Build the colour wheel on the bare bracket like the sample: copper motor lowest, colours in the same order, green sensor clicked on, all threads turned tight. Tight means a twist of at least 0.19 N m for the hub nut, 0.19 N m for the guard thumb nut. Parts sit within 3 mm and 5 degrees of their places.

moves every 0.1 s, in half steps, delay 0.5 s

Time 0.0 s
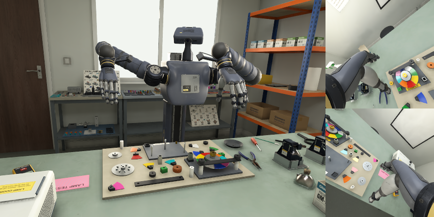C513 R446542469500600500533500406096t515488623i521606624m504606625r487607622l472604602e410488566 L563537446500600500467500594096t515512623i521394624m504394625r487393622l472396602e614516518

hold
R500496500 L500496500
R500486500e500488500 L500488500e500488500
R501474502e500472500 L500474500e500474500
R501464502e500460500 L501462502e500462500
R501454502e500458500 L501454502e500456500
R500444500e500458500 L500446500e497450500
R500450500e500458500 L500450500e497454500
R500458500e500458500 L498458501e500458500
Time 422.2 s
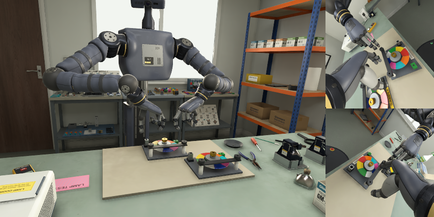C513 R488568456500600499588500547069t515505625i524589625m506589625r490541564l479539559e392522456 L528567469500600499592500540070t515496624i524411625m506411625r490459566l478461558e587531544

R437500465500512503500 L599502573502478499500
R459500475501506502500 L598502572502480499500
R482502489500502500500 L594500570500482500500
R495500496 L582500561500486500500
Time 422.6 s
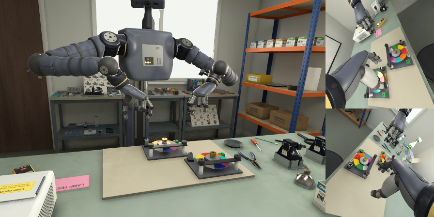C513 R472554448501600500597499523070t515504625i524589625m506589625r490540566l479539559e376508461 L544554481500600499581500559070t515496624i524411625m506411625r490460566l478461559e598524560

L562500546502492499500
L540500530502496499500
R499502498 L520500513
hold
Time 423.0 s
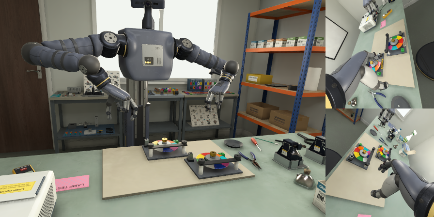C513 R460554441500600500599500516070t515504625i524589625m506589625r490540566l479539559e366497468 L568554499500600499569500573070t515496624i524411625m506411625r490460566l478461559e604508592

hold
hold
hold
hold
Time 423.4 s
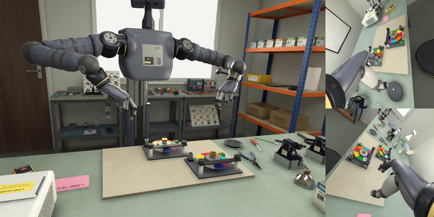C513 R460554441500600500599500516070t515504625i524589625m506589625r490540566l479539559e365497468 L577554507500600500566500575070t515496624i524411625m506411625r490460566l478461559e604500601

hold
hold
hold
hold
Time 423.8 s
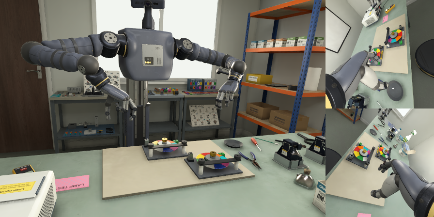C513 R460554441500600500599500516070t515504625i524589625m506589625r490540566l479539559e365497468 L578554507500600500566500575070t515496624i524411625m506411625r490460566l478461559e604499601

hold
hold
hold
hold
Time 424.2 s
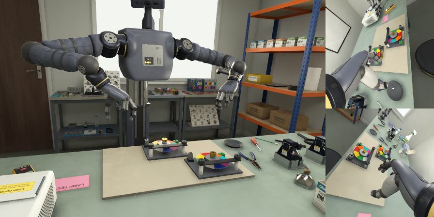C513 R460554441500600500599500516070t515504625i524589625m506589625r490540566l479539559e365497468 L578554507500600500566500575070t515496624i524411625m506411625r490460566l478461559e604500601

done
